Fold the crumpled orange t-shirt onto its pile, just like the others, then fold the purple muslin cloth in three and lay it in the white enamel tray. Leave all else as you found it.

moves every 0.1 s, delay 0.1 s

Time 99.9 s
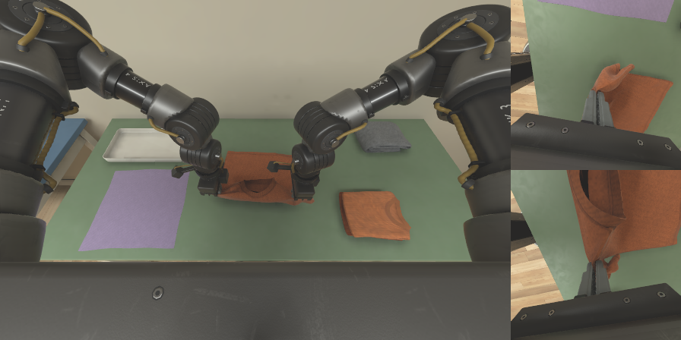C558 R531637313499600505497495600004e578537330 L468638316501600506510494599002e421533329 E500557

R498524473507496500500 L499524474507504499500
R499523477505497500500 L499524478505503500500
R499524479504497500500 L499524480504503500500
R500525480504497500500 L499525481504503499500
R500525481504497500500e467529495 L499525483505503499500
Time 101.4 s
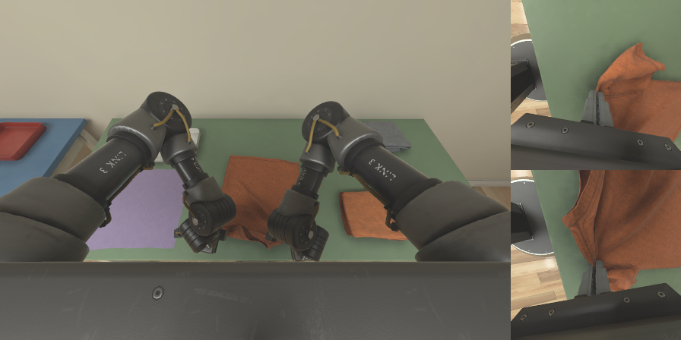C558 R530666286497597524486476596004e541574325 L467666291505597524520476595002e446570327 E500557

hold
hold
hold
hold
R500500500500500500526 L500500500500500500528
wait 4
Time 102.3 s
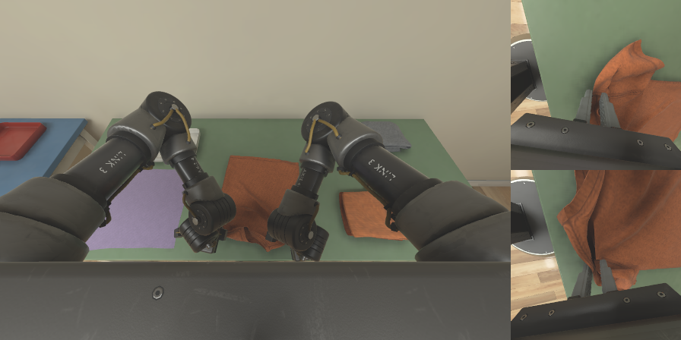C558 R530666286497597524486476596024e541574325 L467666291505597523520476595022e446570327 E500557

hold
hold
R500499500
R500498500 L500499500
R500497500499501500500 L500497499499500500500
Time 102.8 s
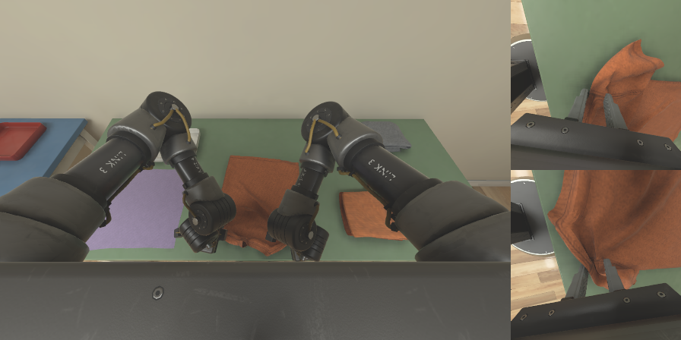C558 R530666286497597523486476596030e541574325 L467666291505597523520476595030e446570327 E500557

R500496499498501500500 L500495499498500500500
R502489498495501500500 L499489498495499501500
R503481496492502499500 L498481496493498501500
R503477496491503500500 L497477496491497501500
R503479496492503501500 L496479497492497500500e477474507
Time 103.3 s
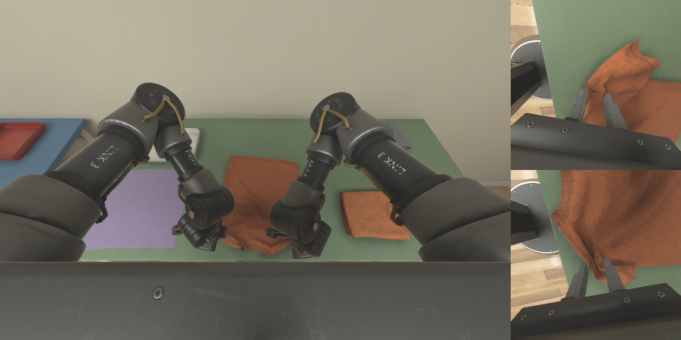C558 R530661285498599517488483598030e546568327 L467662290504598518519482597030e443564329 E500557

R508483498494503503500 L492483499493497498500e466479505
R515486501495504504500 L487486501494496495500
R522489504495504505500e557479503 L483489504495495494500
R525492505496503505500e541456503 L481491505496496495500
R527493506497503505500e533447502 L479492506497497496500
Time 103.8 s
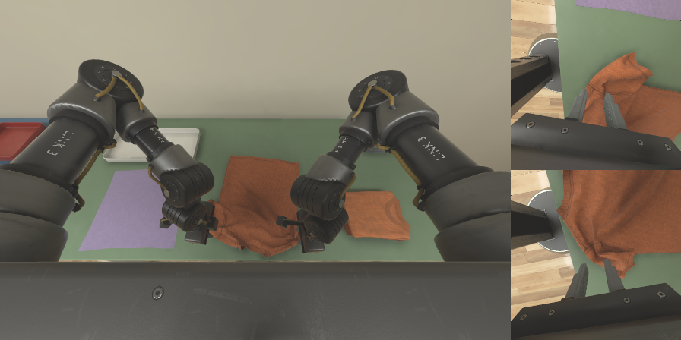C558 R536653285493600506495494600030e567558331 L461653290508600506512493599030e422555330 E500557

R533492509497504505500e564462491 L472493507497496495500
R540493510496505506500e603483476 L466495508496496495500
R540496509497504506500e607497464 L469496509496496495500e424499463
R533498507498503504500e582505462 L478497507e443506467
R520500504499502502500e549505473 L485499504499499498500e466507477
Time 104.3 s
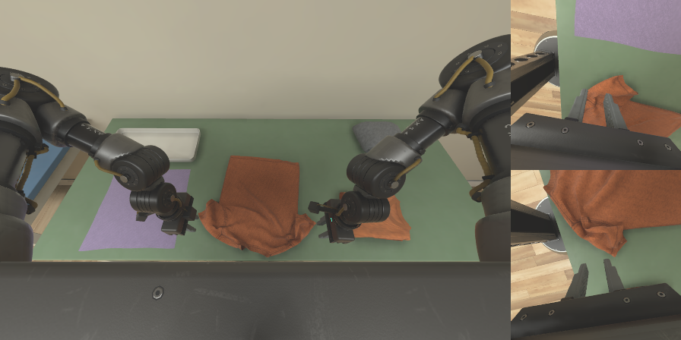C558 R552650289485599502502499600030e604543323 L449650293515599501506498600030e387553317 E500557

R507500502
hold
hold
hold
hold
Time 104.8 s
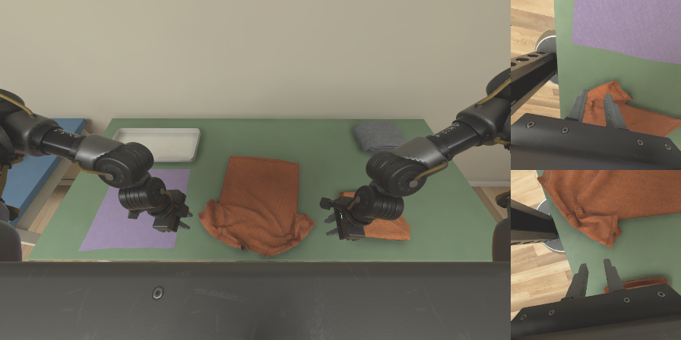C558 R558650291483598501504500600030e616544317 L444650295518598500504500600030e378554311 E500557

R501500499
L500500499
R500500500
hold
hold
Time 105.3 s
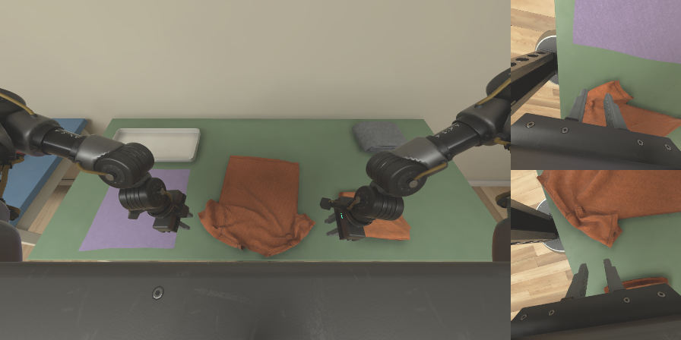C558 R558650291483598501504500600030e616544317 L444650295518598500504500600030e378554312 E500557

R490500497500496499506e484505510 L509500498500502501506
R477501495500492497500e463512522 L517501497500505503500
R466503494500489496500e442518528 L525503496501508504500
R460505494501487495500e431524529 L529505496501510505500
R460508492501485495500e427527522 L530508494501511506500
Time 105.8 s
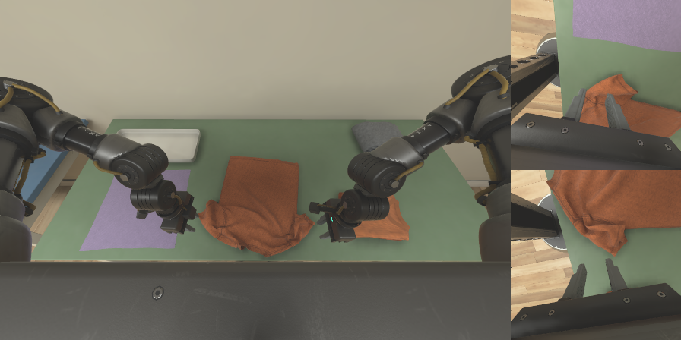C558 R550651289486599499494500600036e603549324 L450651294514599499510499599036e389555319 E500557

R463507493502484495500e430520515 L528508495501511506500
R470510493502484494500e436515510 L524511494501511505500
R473511495501485494500e442510504 L521511496501511505500
R479514497501486495500 L516514498501510505500
R484514499501487496500 L513514499501509504500
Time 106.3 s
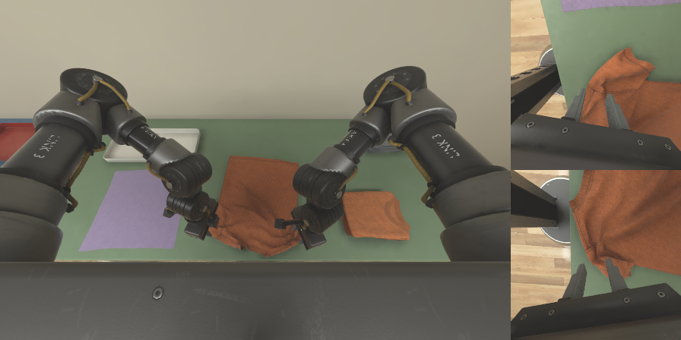C558 R533655286496600499467500595036e568559331 L463655291504600499530500595036e419559329 E500557

R489518500 L511518500501505503500
R492522500500497499500 L509522500501502501500
R495521500e503525494 L506522499
R497519500e509527493 L502519499
R499515500e510522494 L501515500
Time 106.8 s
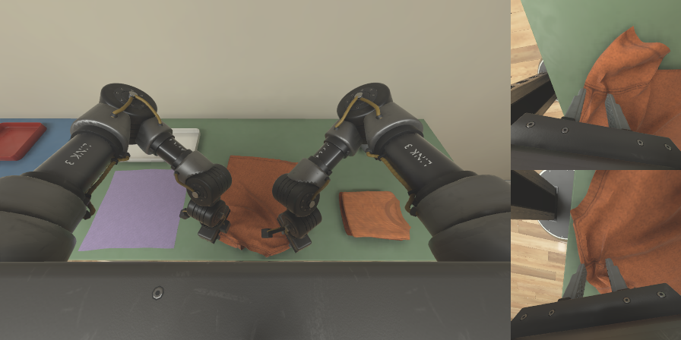C558 R527664285500600499456501590036e560568329 L468665291500600500538500593036e428567328 E500557

R500512500 L500512500
R500508500 L500507500
R500505500 L500504500
hold
hold
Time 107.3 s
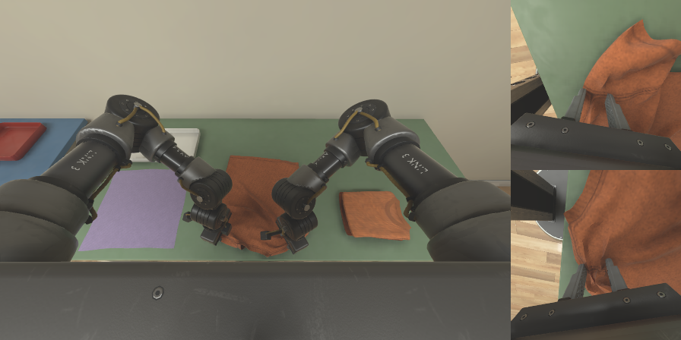C558 R526670285500600499456500590036e563575327 L469670291500600500538500593036e427572327 E500557

hold
hold
hold
R499500500 L499501501
hold
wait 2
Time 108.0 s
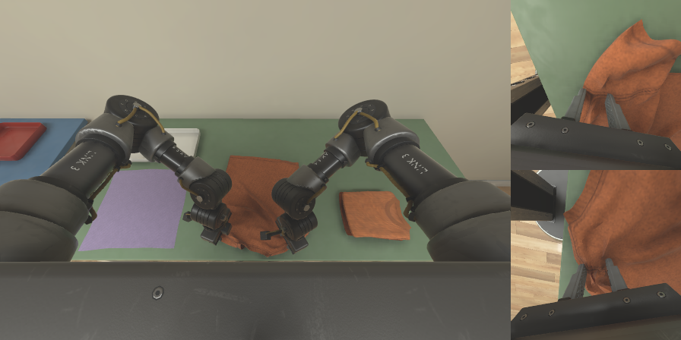C558 R526670285500600500456500590036e563575328 L469670291500600500538500593036e427572327 E500557

R500500501500500500497 L500501500500500500497
hold
hold
R500500500500500500497 L499501500500500500497
hold
R500500500500500500497 L499501500500500500497
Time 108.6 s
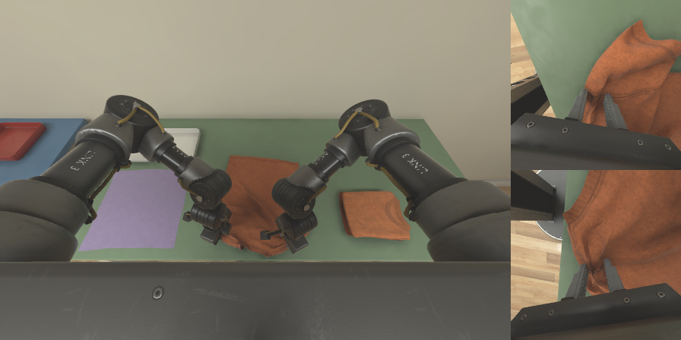C558 R526670286500600500456500590030e563574328 L469670291501600500538499593030e427572327 E500557

hold
R500500500500500500497 L500501500500500501497
hold
R500500500500500500497 L500501500500500500497
hold
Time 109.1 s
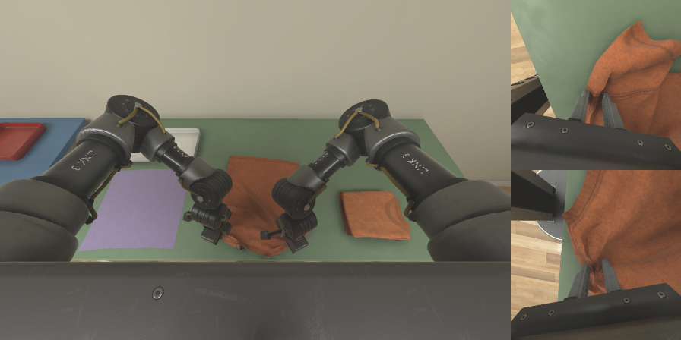C558 R526670286500600500456500590021e563574328 L468670292500600501538500593022e427572327 E500557

R499500500500500500497 L500501499499500500497
hold
R500500500500500500497 L500500500500500500497
hold
R500500499500500500497 L500501499500500500497
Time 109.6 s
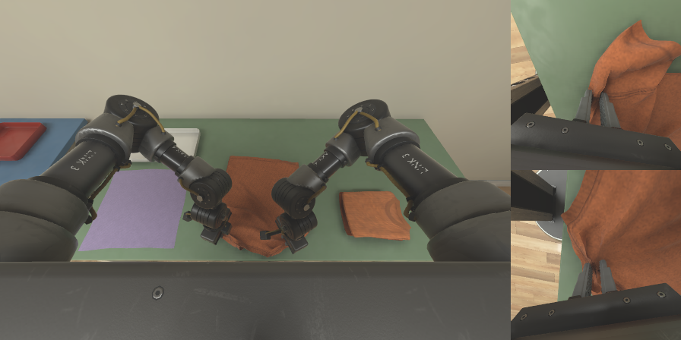C558 R526670286500600500456500590015e563574328 L469670292500600500538500593016e427572327 E500557

hold
R500500500500500500497 L500501500500500500497
hold
R500500500500500500497 L500501500500500500497
hold
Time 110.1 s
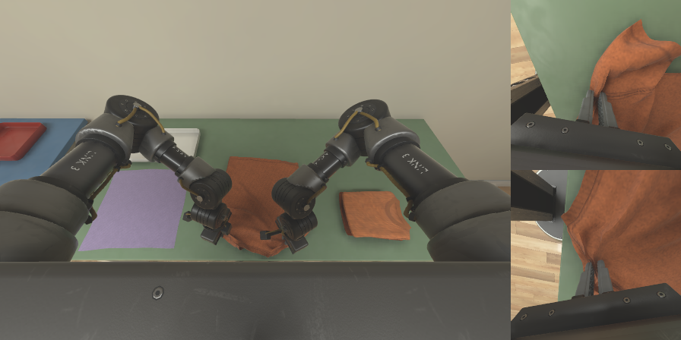C558 R526670286500600500456500590004e563574328 L469670292500600500538500593005e427572327 E500557

L500501500500500500497
hold
hold
R500501500500500500496
hold
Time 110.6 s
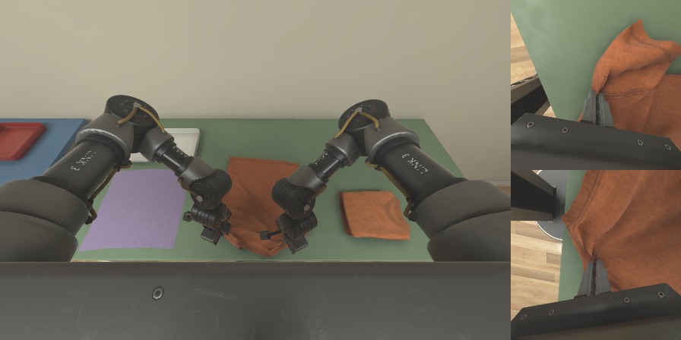C558 R526670285500600500456500590004e563574328 L469670292500600500538500593003e427572327 E500557

L500501500500500500508
R500500500500500500508
L500501500500500500508
hold
R500500500500500500508
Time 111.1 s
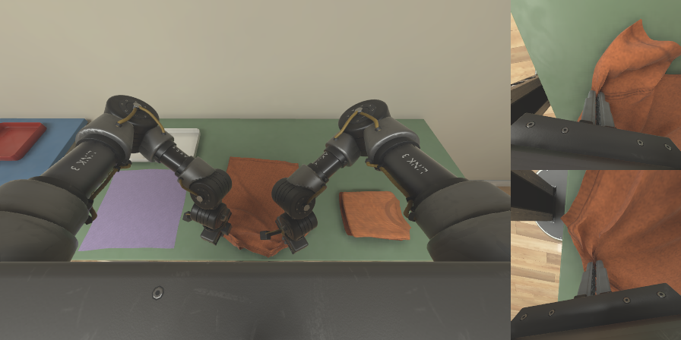C558 R526670285500600500456500590004e563575328 L469670291500600500538499593004e427572327 E500557

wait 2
R500495500500502500490 L499495500500498500490
R501489501500505500500 L499489500500496500500
R501482501500507500500 L499482501500495500500
R501477502500508499500 L499476502499494500500
R500473503500509499500 L499472504499493500500
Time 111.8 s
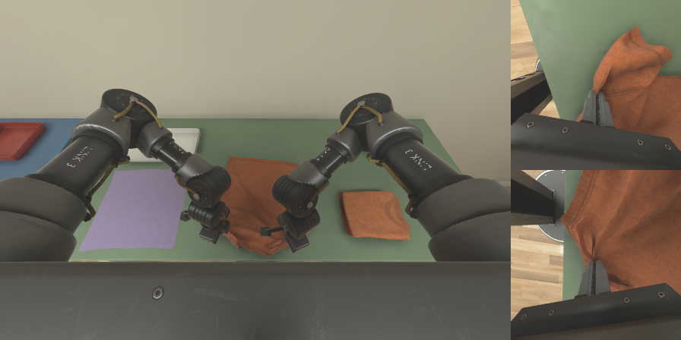C558 R527665286499600500463500593004e563571328 L468665292501600501533499595003e427569328 E500557

R501471506500510500500 L498470506500493500500e501468505
R501468512500510500500 L499468512500494501500
R503466518500509500500 L500466518500495501500
R503465524500509500500 L500465524500495500500
R503464527500510500500 L499464527500495500500
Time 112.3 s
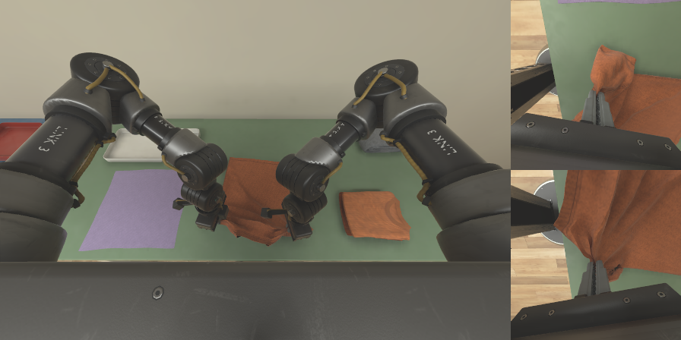C558 R527649292500600500479500598004e564555331 L468649298500600500522500598003e426552330 E500557

R502464529500510500500 L500464529499494500500
R503466530500509500500e524459496 L500466529500494500500
R504467530500507500500 L501467529500495500500
R504468529500506500500 L501468528500497500500
R503470528500505500500 L502470527500497500500
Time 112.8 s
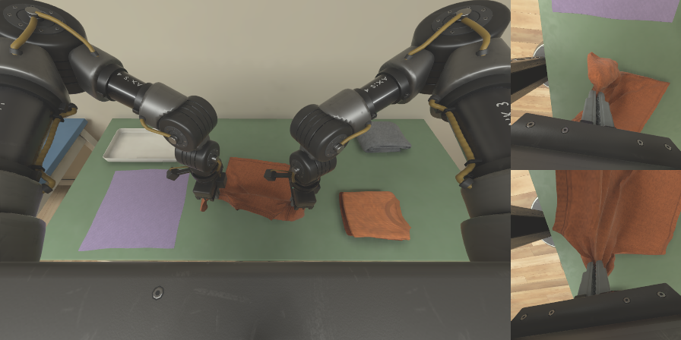C558 R529631307500600500494500600004e576534330 L468631313500600500513500599003e417534328 E500557

R503471530500505500500 L502471528500497500500e493473493
R504472531500505500500 L502472529500497500500
R504473531500504500500 L501473529500497500500
R503479525500503499500 L501479523
R502486517500503499500 L501485516501498500500
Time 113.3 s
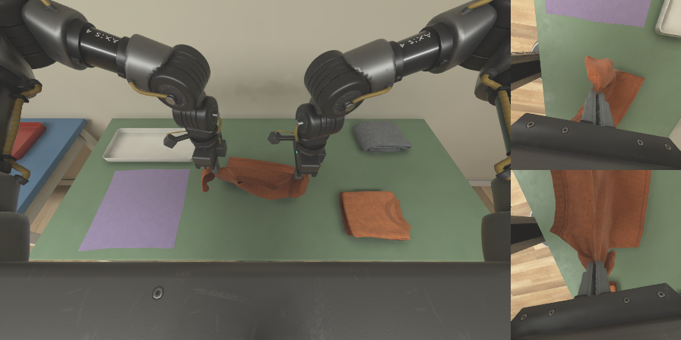C558 R530616322499600499502501600004e585521326 L468616327500600500508500600003e413521325 E500557

R501493509 L501493508
L500497503
hold
hold
hold
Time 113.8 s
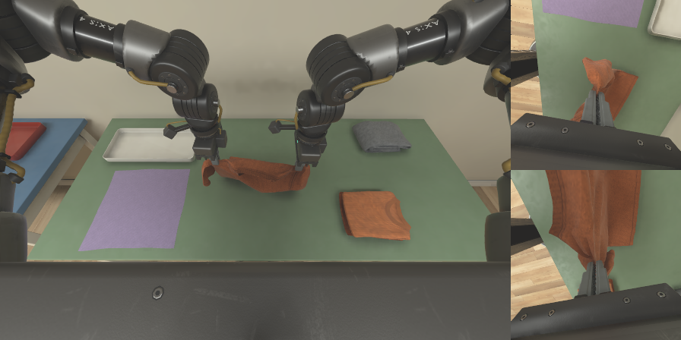C558 R531613326500600499504501600004e586519325 L469613330500600501507499600003e413518324 E500557

hold
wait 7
L500500500
hold
hold
R499504495501500500500 L499505494
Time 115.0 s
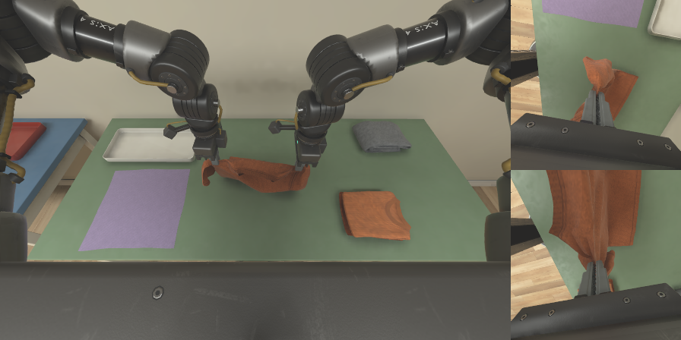C558 R531613326500600499503501600004e586519325 L469613330500600501507499600003e413518324 E500557

R499510490 L499511487
R498518484501500500500 L498517479501501500500
R498523479501499500500 L497522473
R497525477502499500500e487517507 L497525470502501500500e506516506
R497525477502499500500e486517507 L497526470502501500500e509517507
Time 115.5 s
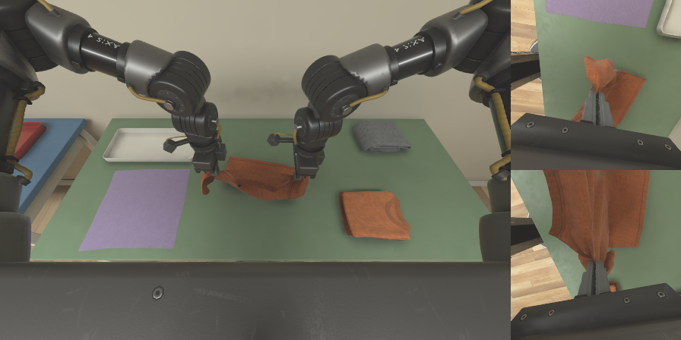C558 R530620320500600501503499600004e584524327 L468620323500600502508498600003e413523325 E500557

R498525477502499500500e484519507 L498525472
R499525478502499500500 L498525473501501500500
R499524479502499500500 L498524475502501500500
R499524480 L498524475
R499524480501500500500 L499524476501500500500
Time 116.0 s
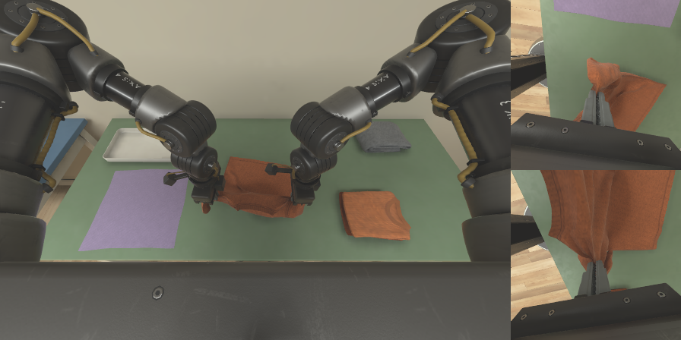C558 R529633308500600505501495600004e576534330 L467633308500600505510495599003e419534329 E500557

R499523481502500500500 L499523477501500500500
R500523481 L499523478502500500500
R499523481502500500500 L499523478502500500500
R499523482 L499523479502500500500
R499522483502500500500 L499522480
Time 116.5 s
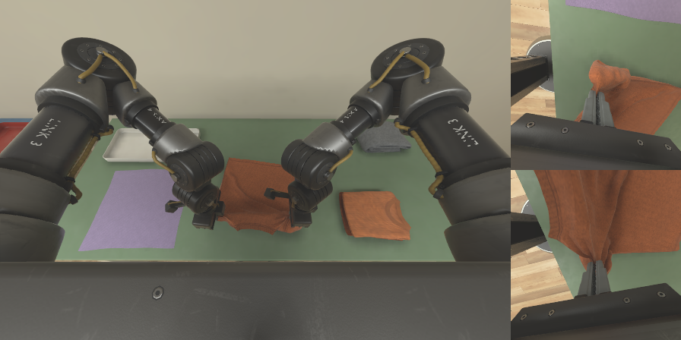C558 R529645298500600507500493600004e566548332 L466645296501600508510492599003e429548331 E500557

R499522483 L499522481501500500500
R499521483 L499522482501500500500
R500518487501500500500 L499518486502500500500
R500513491 L499513490
R500507495501501500500 L500507495
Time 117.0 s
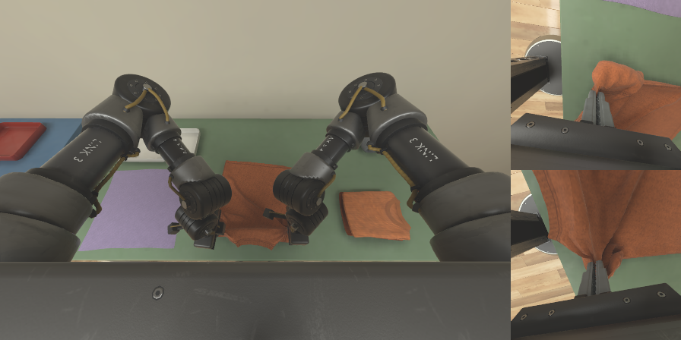C558 R528656290500600509500491600004e558562330 L466657287501599510511490599003e438563329 E500557

hold
hold
hold
hold
hold
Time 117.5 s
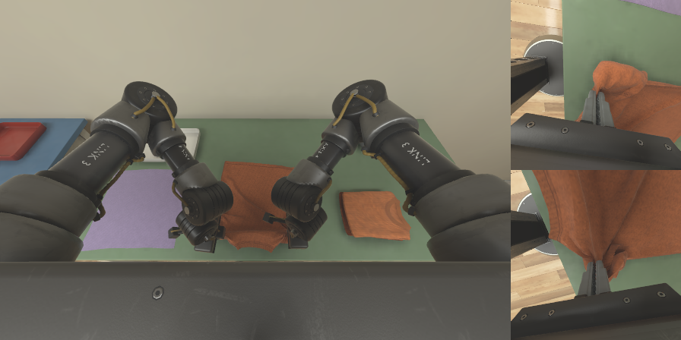C558 R528658289500599510500490599004e556564330 L466658286501599510511490599003e440565329 E500557

hold
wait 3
R500503499501498500500e496501500 L500503498501501500500
R500507497501497500500e495506498 L499507496501502500500e505508498
R500512495501495500500e495512497 L499512494501503500500e504512497
R500514494502494500500e496518496 L499514494501504499500
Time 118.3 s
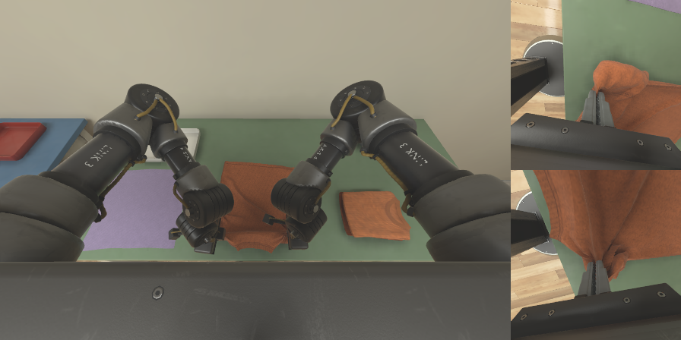C558 R528659288500599511498489599004e555565329 L466660285501599511512489599003e441567328 E500557

R500515493502494500500e496519496 L499515493502505499500
R501515493502494500500e496518495 L499515493502505500500
R500511495502495500500 L499512494
R500508497501497500500 L500508495501502500500
R500504498 L500504498
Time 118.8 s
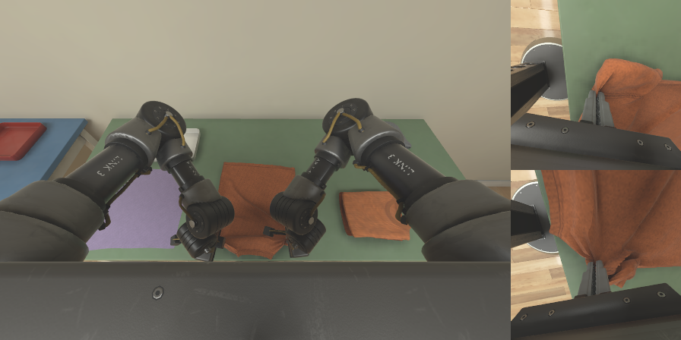C558 R528667285498599513488486598004e553574327 L466667282503599513519487597003e442576326 E500557

hold
hold
hold
R500500500500499500533 L500500499500501500533
hold
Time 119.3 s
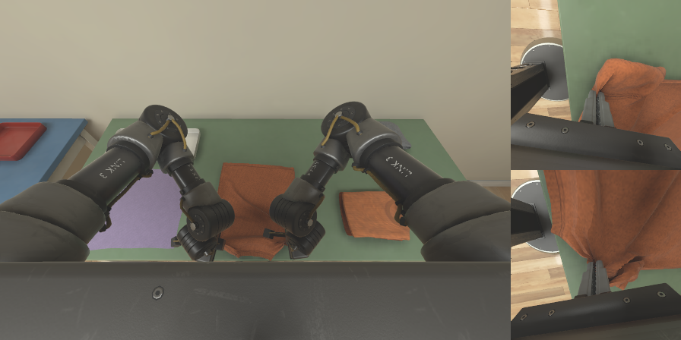C558 R528668285498599513487487598004e553575327 L466668281503599514520486597003e442577325 E500557

L500500500500500500500
hold
R500500500
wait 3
R500499500 L500499500
R500497500499501500500 L500497499499500500500
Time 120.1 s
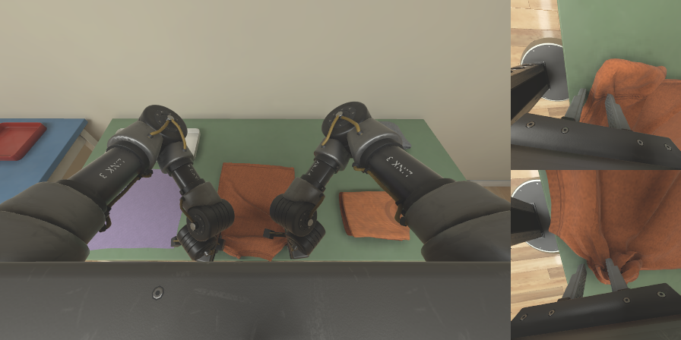C558 R528668285498599513486487598037e554575327 L466668281503599514521486597036e442577325 E500557

R500494499 L499494499498499500500
R501487498497501500500 L499487498497498501500
R502480496495502499500 L498480497496498501500
R504477496494503500500 L497477496495498500500
R505479497495503501500 L496479498495497499500
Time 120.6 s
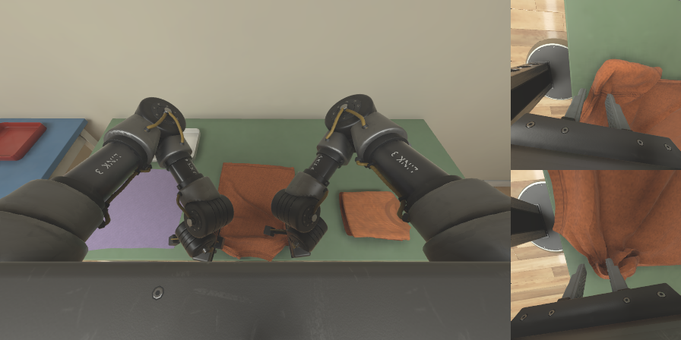C558 R529663284499600509488491599037e555570328 L465663281502600510519490598036e442572327 E500557

R509482501496504502500 L492482503496496498500
R515485505497505504500 L487485509496496497500
R524487509498505505500 L481486516497495495500
R531488513498505505500 L477488522497495495500
R538490517498505505500 L471489528497495495500
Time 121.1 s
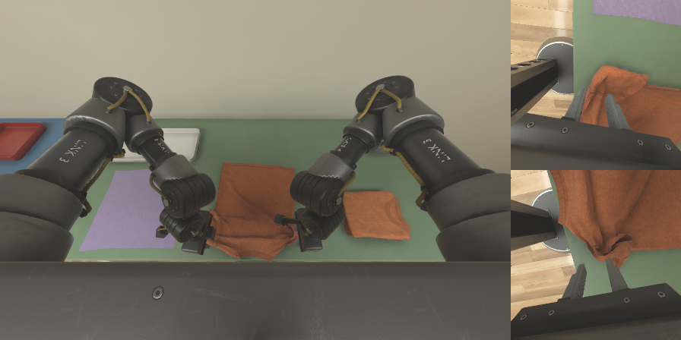C558 R535654285494600503496497600037e572562330 L460654284506600503512497599036e422562329 E500557

R543492519498505505500e602487468 L467491532498495495500
R540494517499504504500 L470493529499496495500
R531496513499503503500 L476496522499497497500
R517498508499501502500 L486498512
L495500506
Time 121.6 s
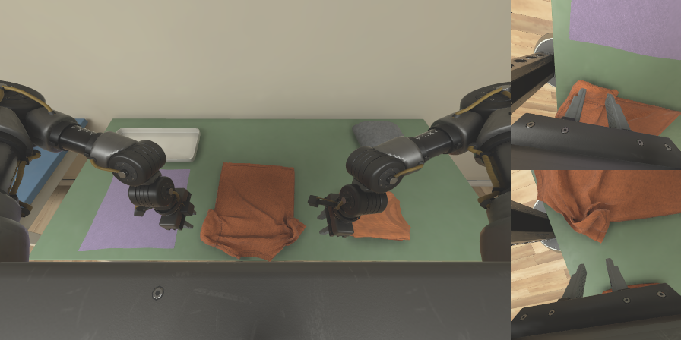C558 R554650294487599501503500600037e615557317 L445650298513599500504500600036e382555315 E500557

L500501502500500499500
L500500500
L499500499500500500500
hold
hold
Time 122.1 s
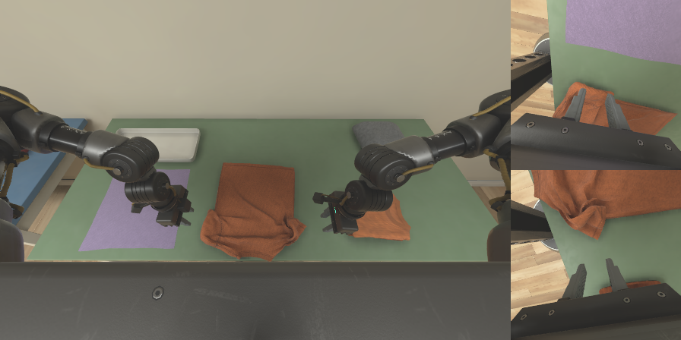C558 R556650295486599500503500600037e619556314 L444650299514599500504500600036e380555313 E500557

R500500505500504500510 L501499505500504501510
R499499511500508500500 L502499511501508502500
R497499517500512501500 L504499518502512503500
R496499520501515501500 L505499521502514503500e515489511
R496498522501517500500 L506498524502516503500e517489510
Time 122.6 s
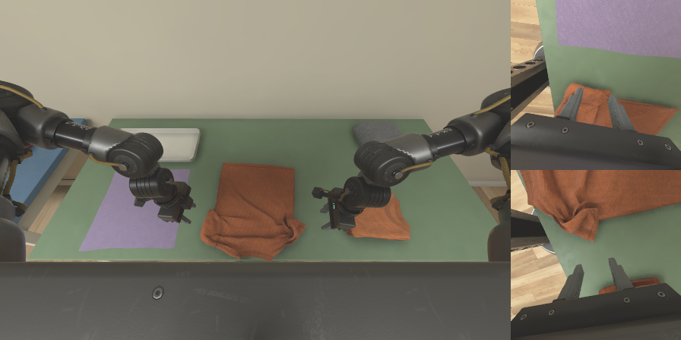C558 R555649298486599501513500599047e619555314 L444650303512599500514499599046e382554315 E500557

R497498522500517500500 L506498524502516503500
R496499523500517501500 L506498524502517503500
R495499523501517501500 L505499524502517504500
R495499522501517500500 L506499523502516504500
R495499523500517500500 L507499524503516504500
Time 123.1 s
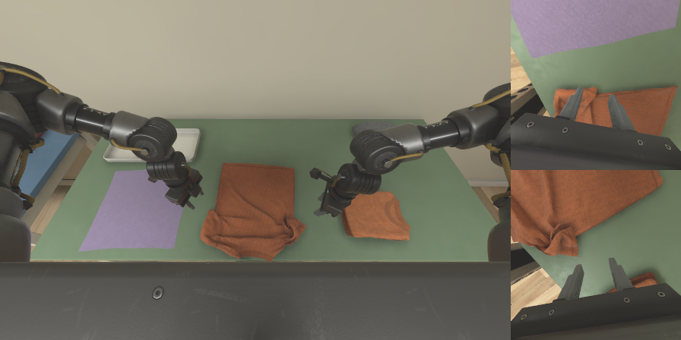C558 R553649309486599506540500592047e617553315 L447649314507600500539498592046e390549320 E500557

R495500522500516501500 L506500524503516503500
R494499523501517501500e490494506 L506500524502516503500
R494499522501517500500e489495508 L506499523502516504500
R494499523501517500500e490498507 L508499523503517504500
R495500523500517501500e491498505 L508500524503517503500
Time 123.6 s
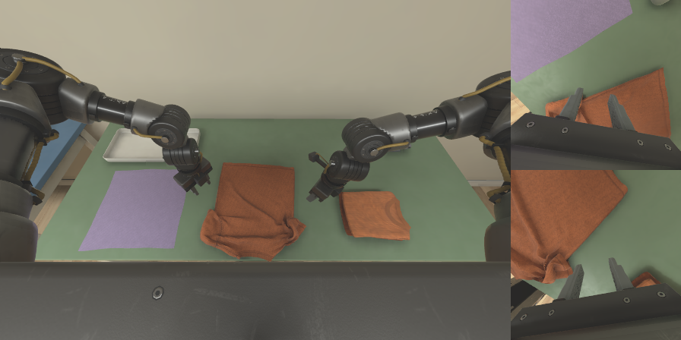C558 R550648322488599511568500574047e612551319 L450648327500600503566498575046e399547324 E500557

R495500523500516501500e490499505 L508500524502516503500
R493500524501516501500e490500506 L508500524503516503500
R492501524502516501500e489502506 L508501524504516502500
R492504526502516501500e488502507 L509504526504516501500
R491507527502516501500 L511507527505516500500
